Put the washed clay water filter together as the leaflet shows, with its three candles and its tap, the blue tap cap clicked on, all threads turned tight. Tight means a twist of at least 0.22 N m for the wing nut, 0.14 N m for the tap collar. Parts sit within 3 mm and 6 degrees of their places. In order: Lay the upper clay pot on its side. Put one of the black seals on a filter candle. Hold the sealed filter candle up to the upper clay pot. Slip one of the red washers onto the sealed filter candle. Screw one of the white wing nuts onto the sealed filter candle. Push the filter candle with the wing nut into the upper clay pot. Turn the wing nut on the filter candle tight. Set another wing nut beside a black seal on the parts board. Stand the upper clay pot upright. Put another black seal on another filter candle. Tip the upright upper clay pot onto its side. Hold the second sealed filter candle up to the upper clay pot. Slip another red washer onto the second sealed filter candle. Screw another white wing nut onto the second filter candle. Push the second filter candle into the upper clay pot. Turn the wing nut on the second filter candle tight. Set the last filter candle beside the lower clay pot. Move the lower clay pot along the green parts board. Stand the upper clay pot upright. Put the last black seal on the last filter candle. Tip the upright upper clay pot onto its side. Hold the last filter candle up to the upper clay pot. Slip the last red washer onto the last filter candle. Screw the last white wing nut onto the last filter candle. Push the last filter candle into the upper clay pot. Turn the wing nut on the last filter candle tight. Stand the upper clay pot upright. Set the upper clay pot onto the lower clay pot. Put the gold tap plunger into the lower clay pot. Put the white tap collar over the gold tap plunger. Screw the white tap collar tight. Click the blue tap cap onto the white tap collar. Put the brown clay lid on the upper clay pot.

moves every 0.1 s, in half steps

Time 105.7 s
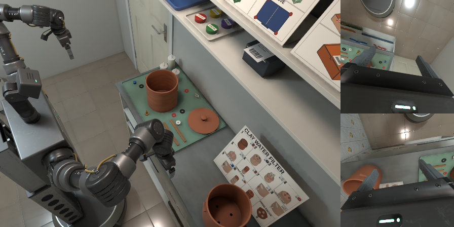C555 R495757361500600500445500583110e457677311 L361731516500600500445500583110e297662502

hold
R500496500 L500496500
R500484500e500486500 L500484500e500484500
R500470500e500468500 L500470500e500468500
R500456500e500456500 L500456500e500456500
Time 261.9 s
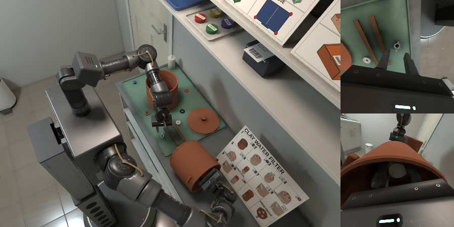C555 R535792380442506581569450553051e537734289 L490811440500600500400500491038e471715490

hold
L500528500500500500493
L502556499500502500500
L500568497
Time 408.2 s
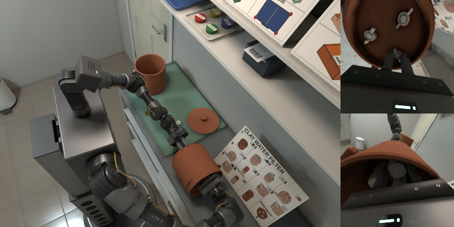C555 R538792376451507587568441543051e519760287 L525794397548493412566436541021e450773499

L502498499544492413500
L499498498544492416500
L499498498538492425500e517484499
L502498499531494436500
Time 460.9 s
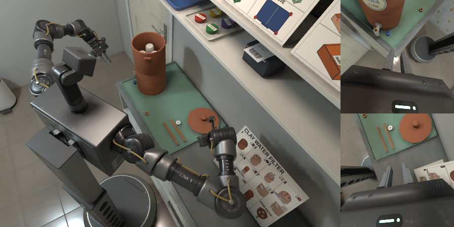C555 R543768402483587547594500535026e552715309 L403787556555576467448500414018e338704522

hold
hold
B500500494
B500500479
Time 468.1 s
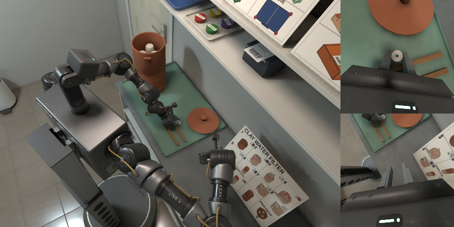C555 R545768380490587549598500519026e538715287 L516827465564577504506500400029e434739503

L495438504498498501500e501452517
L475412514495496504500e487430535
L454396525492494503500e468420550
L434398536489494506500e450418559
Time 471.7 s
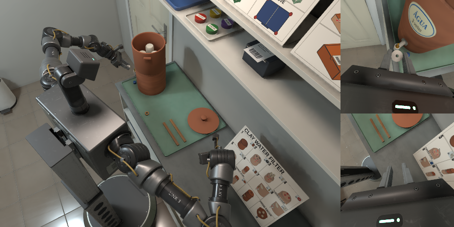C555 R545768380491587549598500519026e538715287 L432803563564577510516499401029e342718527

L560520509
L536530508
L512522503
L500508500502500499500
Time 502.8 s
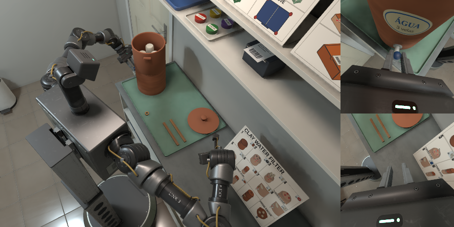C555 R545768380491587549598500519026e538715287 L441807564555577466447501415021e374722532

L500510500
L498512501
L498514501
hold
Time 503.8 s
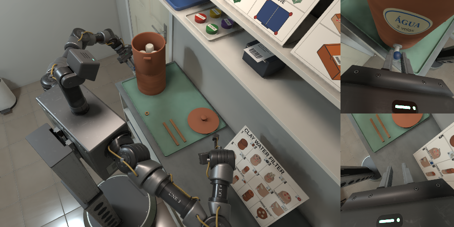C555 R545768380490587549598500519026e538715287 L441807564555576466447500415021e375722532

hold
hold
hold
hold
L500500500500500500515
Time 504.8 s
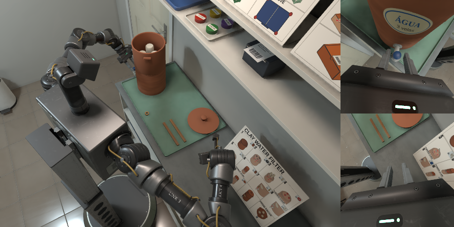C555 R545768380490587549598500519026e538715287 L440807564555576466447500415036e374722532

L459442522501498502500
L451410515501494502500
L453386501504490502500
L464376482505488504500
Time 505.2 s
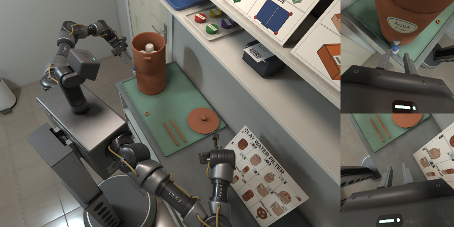C555 R545768380490587549598500519026e538715287 L431791567556577470451501413036e363710532

L477374467505486504500
L489374456505484506500
L495380448505482506500
L503380442506482508500
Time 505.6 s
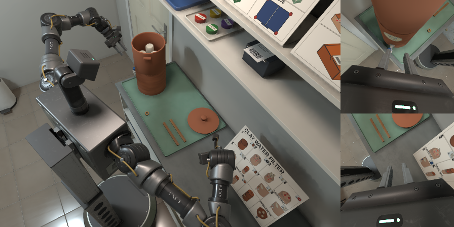C555 R545768380490587549598500519026e538715287 L428766559556580479461503408036e345696527

L511384436508482507500
L520390431508482507500
L530396427506482508500
L540402421505482506500
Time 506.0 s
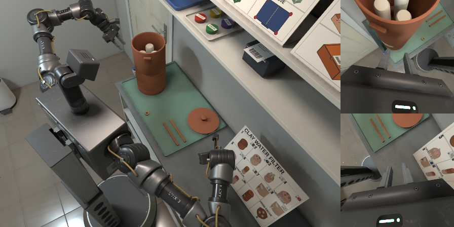C555 R545768380491587549598500519026e538715287 L432744546554584491474507404036e339688523

L552414417506482505500e527440489
L560426414506484505500e543434490
L570438408505484504500e561432491
L579454406504486502500e577436491
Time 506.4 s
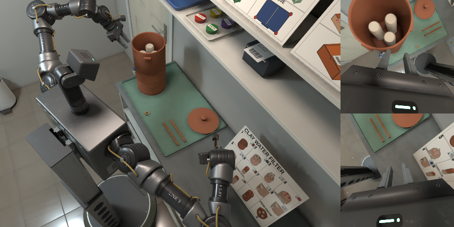C555 R545768380491587549598500519026e538715287 L444728529552586501485511402036e347675521

L589474409504488502500
L594490412503490500500
L601510415500494497500
L603526421499496496500e614480491
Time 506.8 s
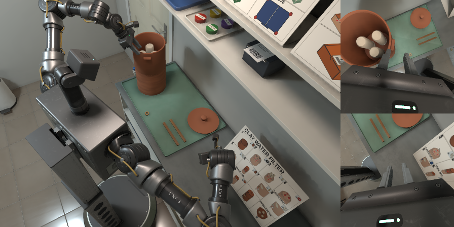C555 R545768380491587549598500519026e538715287 L463725511551586507492513401036e367665520

L601542428498498494500e614494491
L602556432498500491500e615510492
L598566437498502491500
L597576443495504491500
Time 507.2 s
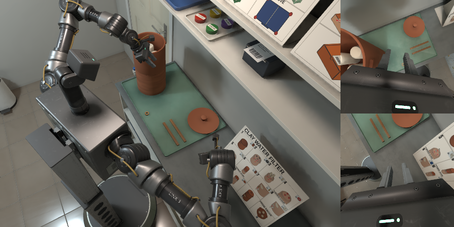C555 R545768380491587549598500519026e538715287 L483736497554584507493512401036e391666518

L592582449494506489500
L590588456496508488500
L585594460495508486500
L584598461493508488500e572586498
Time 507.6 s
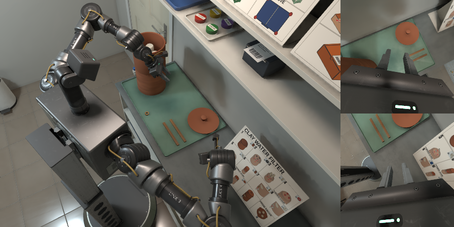C555 R545768380491587549598500519026e538715287 L502753487560580501489509401036e410680518

L580602466493510488500
L577602469493512485500
L574608471493512485500
L572612475492512486500
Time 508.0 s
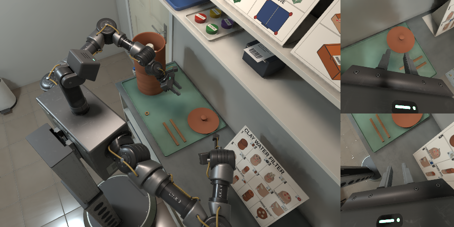C555 R545768380491587549598500519026e538715287 L518773480567574492483505402036e422700517

L570612479491512485500e535614483
L565612480492512483500
L564612481492512483500
L567614482492510483500
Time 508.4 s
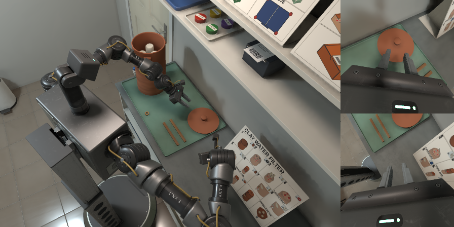C555 R545768380491587549598500519026e538716287 L532796475572567482475501403036e430723512

L560596486495508486500
L545564490
L529534495
L517518499
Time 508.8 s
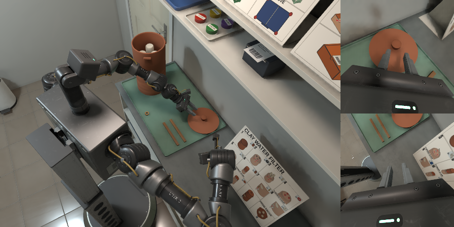C555 R545768380490587549598500519026e538715287 L542810472575562477471500404036e436737503

L511512501
hold
hold
L498500501
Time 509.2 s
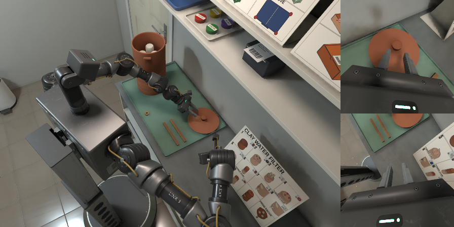C555 R545768380490587549598500519026e538715287 L544811472575562478471500404036e437738501

hold
hold
hold
L519518495499500498515
L539534488
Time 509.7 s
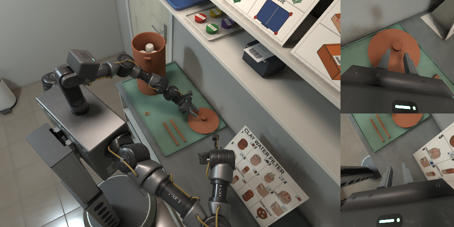C555 R545768380491587549598500519026e538715287 L546813472576561477471500404038e438739500

L547542482
L545536486
L534530489
L524520492
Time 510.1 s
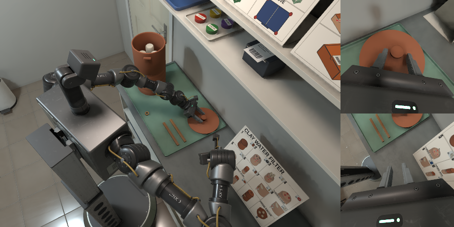C555 R545768380490587549598500519026e538715287 L554820469576561477471500404051e445746487

L512510496
hold
L501500502
hold
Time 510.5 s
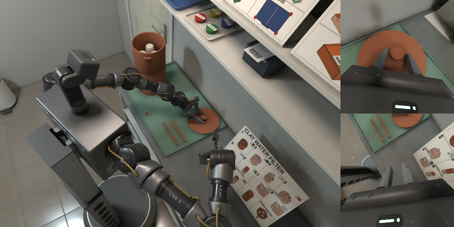C555 R545768380490587549598500519026e538715287 L555821469576561477471500404051e447748483

L500500500
L499500498500500500460
L500500500500500500460
L498500501500500500460
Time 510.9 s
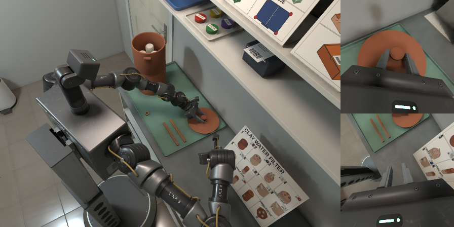C555 R545768380490587549598500519026e538715287 L555821469576561478471500404036e447748483

L500500500500500500460
hold
hold
L499484498
L497454500
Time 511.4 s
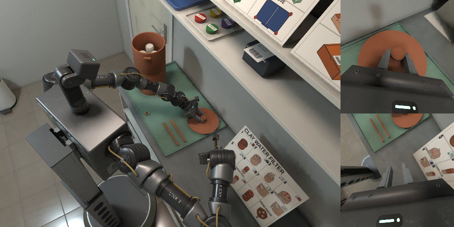C555 R545768380490587549598500519026e538716287 L555820468575562478471500404035e447747483

L492416503502500499500
L476388508504502499500
L459374509506504501500
L449368512507506500500e463390579
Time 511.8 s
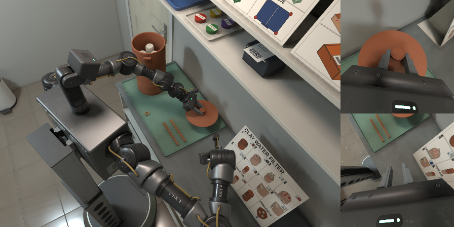C555 R545768380490587549598500519026e538716287 L550799470575563479470503405035e443732497

L441370512509504498500e456388571
L437374513510502500500
L435376514510500500500
L433376514510500500500
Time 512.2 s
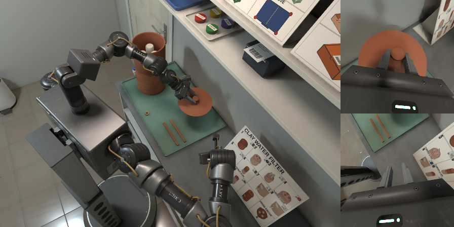C555 R545768380490587549598500519026e538715287 L537775472574565483470510405035e434711509

L429378516512496499500
L428378515510492497500
L425382517510488497500e442396517
L423386519510486497500e440394508
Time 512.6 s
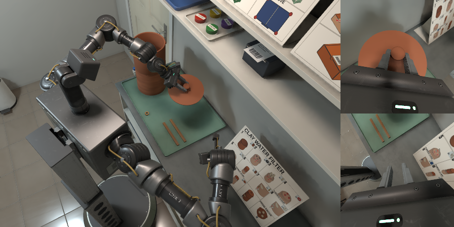C555 R545768380490587549598500519026e538715287 L523753475575566492476517405035e423691515

L419388522510482497500
L415388525508476497500
L411396528506468495500
L404400533505458494500
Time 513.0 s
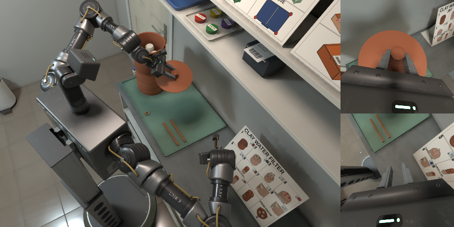C555 R545768380490587549598500519026e538715287 L505732480576564510494522403035e410671514

L401412538504450492500e448388452
L399424545501442492500e454390437
L399442552498436491500e467398427
L401458558494430489500e476404413
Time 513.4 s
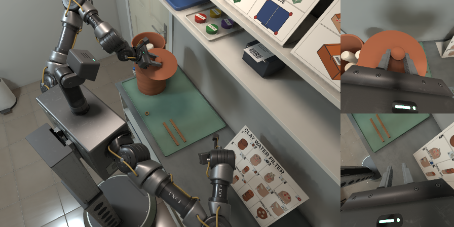C555 R545768380490587549598500519026e538715287 L485719489569561539534521408035e401650502

L401476571491424489500e486410403
L396490585487416487500e492422395
L403502597486412485500e505452425
L416512610487410483500e516486468
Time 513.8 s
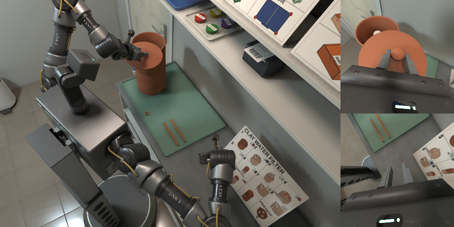C555 R545768379490587549598500519026e538715287 L465719506543561567580508441035e400635485

L444514604488428484500e516510505
L477510585493458488500e504518525
L500500558498482494500
L506496531
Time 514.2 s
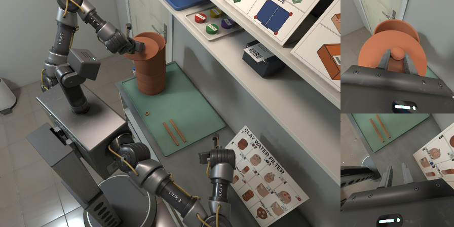C555 R545768380490587549598500519026e538715287 L461721522528562573593501464035e401638488

L504492512
hold
hold
L500498500502500499500
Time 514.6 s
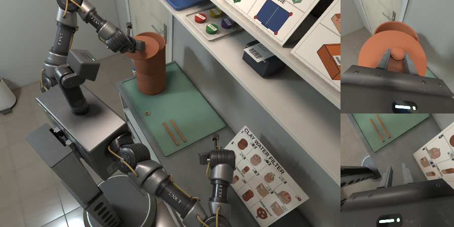C555 R545768380490587549598500519026e538715287 L461721522528562574593501464035e401638490

hold
hold
hold
hold
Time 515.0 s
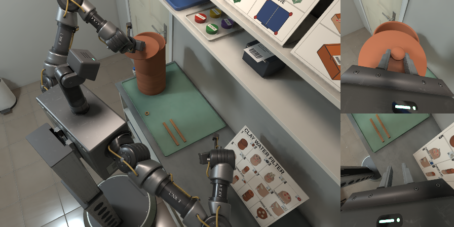C555 R545768380490587549598500519026e538715287 L461721523528561574593500464035e401639490

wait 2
L499496498
hold
L498494497
hold
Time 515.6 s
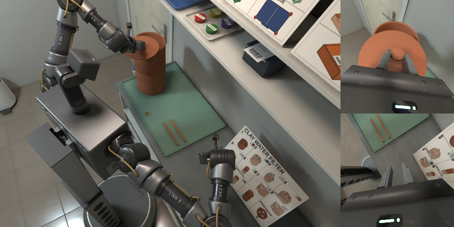C555 R545768380490587549598500519026e538715287 L461721522528561574593500464035e401638490

hold
hold
L505498514
L510498530
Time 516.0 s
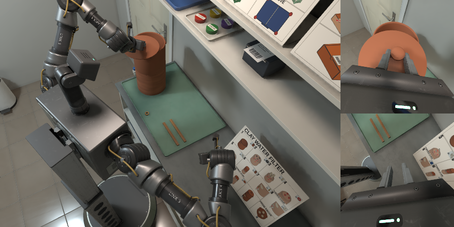C555 R545768380490587549598500519026e538715287 L462721524528561574593500464035e401639490

L517498548
L521498557
L522500561
L524498560e498522527
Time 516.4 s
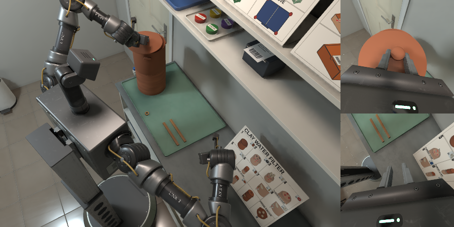C555 R545768380490587549598500519026e538715287 L466721536528562574593500464035e399644497

L522498559e498522524
L520500553e501522522
L514510535e505520519
L506518518e509514511
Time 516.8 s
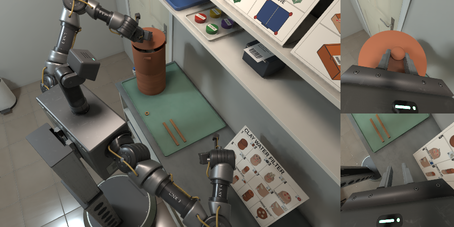C555 R545768380490587549598500519026e538715287 L470723545528561574593500464035e399648502

L500518503
L498510497
L499502496
L499498496
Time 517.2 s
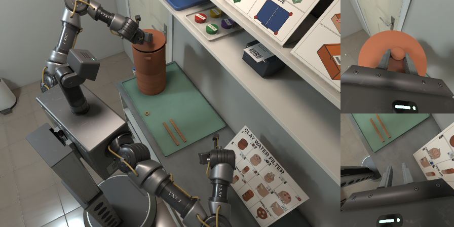C555 R545768380490587549598500519026e538715287 L470726546528561574593500464035e401650503

hold
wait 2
L499498498
L499502498
L499506498
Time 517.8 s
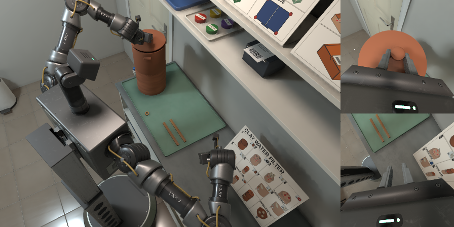C555 R545768380490587549598500519026e538715287 L470726546528561574593500464035e401650503

L499508498e501514512
L499508498e501518517
L499506498e501518517
L499506498e503512510
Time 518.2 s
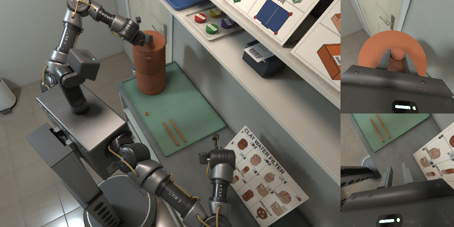C555 R545768380490587549598500519026e538715287 L470729546528561574593500464035e401653506

L498508497e504508505
L498506497e503504500
L500496497
L499496498500500500500
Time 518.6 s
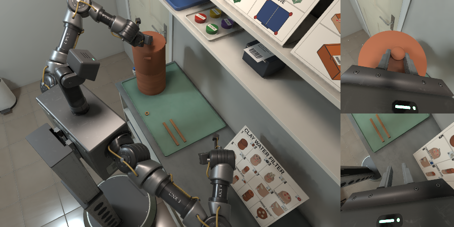C555 R545768380490587549598500519026e538715287 L470730546528561574593500464035e401654506

hold
hold
L499496498
hold
L499498498500500500517
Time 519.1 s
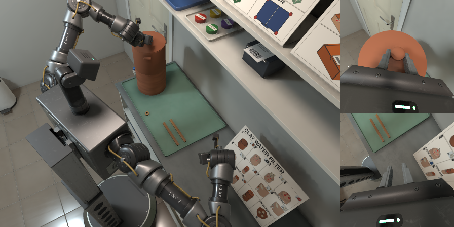C555 R545768380490587549598500519026e538715287 L470730546528561574593500464035e401654506

hold
hold
hold
L499500498
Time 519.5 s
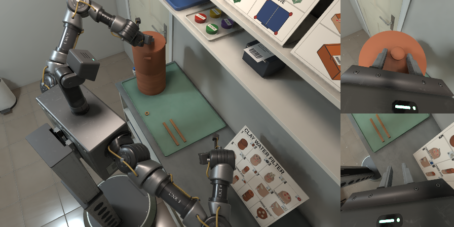C555 R545768380490587549598500519026e538715287 L470729545528561574593500464052e401654506

L492486483
L482468461498500501500
L460458438495514509500
L435460426487534523500
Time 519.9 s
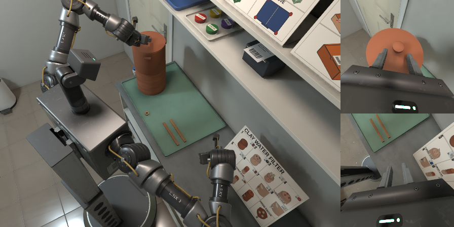C555 R545768380490587549598500519026e538715287 L465723537530564571591503458052e397649504

L411484437483552533500
L396516454480566536500e333518542
L391546470478572534500e325554554
L396562476478574530500e330588558
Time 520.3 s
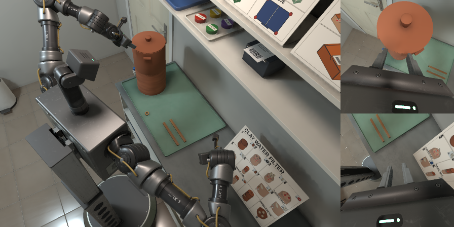C555 R545768380490587549598500519026e538715286 L445727527539580546562513423052e367651510

L400570476478572524500e341618556
L401574473479572519500e352626541
L402578474483570513500e363622519
L400582476483570508500
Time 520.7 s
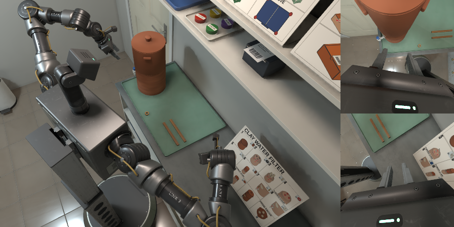C555 R545768380490587549598500519026e538715286 L426742522544589514516507402052e337674517

L403582479485566504500
L403584479487564500500
L403584482490560497500
L404580483494554495500
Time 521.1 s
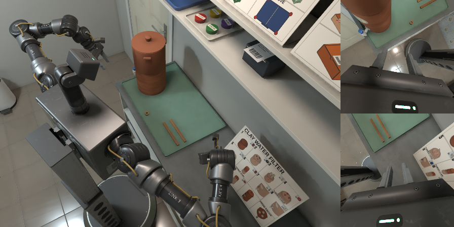C555 R545768380490587549598500519026e538715286 L406759518545588487474499404052e316698513

L417566488498544494500
L437550490499532496500
L464530495500518497500
hold
